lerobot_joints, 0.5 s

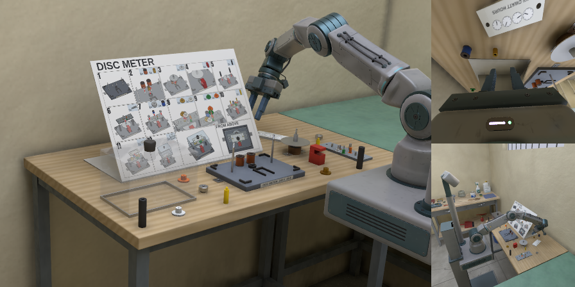R joints 2 65 -27 53 51 86 50, 710 -43 86, -9 49 -87, -99 -16 1, 31. Torso joints 557. Base. Camera -737 1322 631, 73 -61 -31, -63 -78 5
{"j1.pos": 1.7, "j2.pos": 65.2, "j3.pos": -26.8, "j4.pos": 52.8, "j5.pos": 50.6, "j6.pos": 85.7, "j7.pos": 50.2, "grip.pos": 28, "t1.pos": 556.9, "forward.pos": 0.0, "left.pos": 0.0, "turn_left.pos": 0.0}

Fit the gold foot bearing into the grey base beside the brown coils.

{"j1.pos": 2.3, "j2.pos": 71.3, "j3.pos": -27.2, "j4.pos": 47.0, "j5.pos": 54.7, "j6.pos": 85.0, "j7.pos": 51.9, "grip.pos": 28, "t1.pos": 557.1, "forward.pos": 0.0, "left.pos": 0.0, "turn_left.pos": 0.0}
